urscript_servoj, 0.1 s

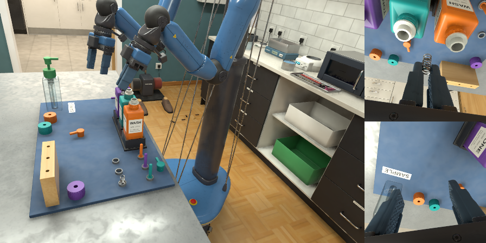R joints -20 18 107 0 -111 0, 536 -50 193, 24 8 -97, -34 94 0, 68. L joints -3 8 124 3 -104 -5, 532 182 218, 46 -7 -89, 17 99 1, 12. Torso joints 782. Base. Camera 830 881 532, -54 -68 -50, -82 57 12
servoj([-0.3501, 0.3212, 1.8748, -0.0019, -1.9417, 0.0033]) # right
rq_move(70) # right
servoj([-0.0535, 0.1443, 2.1562, 0.0457, -1.8203, -0.0929]) # left
rq_move(222) # left
set_torso([0.782])
set_base([0.000, 0.000, 0.0000])

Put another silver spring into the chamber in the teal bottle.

servoj([-0.3507, 0.3224, 1.8724, -0.0021, -1.9407, 0.0037]) # right
servoj([-0.1277, 0.1275, 2.2172, 0.0306, -1.9040, -0.0522]) # left
rq_move(229) # left
